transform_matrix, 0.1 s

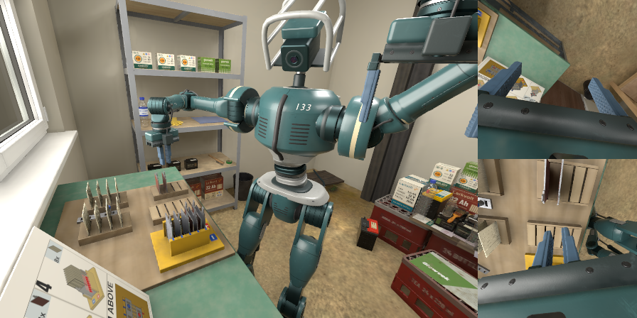R 299 -388 1033, -3 1 -100, -100 7 3, 15. L 372 309 1306, 0 0 -100, 0 100 0, 110. Base. Camera 755 288 1350, -76 -54 -36, -59 80 5
right matrix: -0.065 -0.997 -0.029 0.299 -0.998 0.065 0.007 -0.388 -0.005 0.029 -1.000 1.033; gripper: 0.015
left matrix: -1.000 -0.002 0.000 0.372 -0.002 1.000 -0.001 0.309 0.000 -0.001 -1.000 1.306; gripper: 0.110
base: 0.000 0.000 0.000

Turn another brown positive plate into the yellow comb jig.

right matrix: -0.379 -0.925 -0.034 0.284 -0.926 0.378 0.015 -0.421 -0.001 0.037 -0.999 1.008
left matrix: -1.000 -0.001 0.000 0.372 -0.001 1.000 0.000 0.309 0.000 0.000 -1.000 1.306
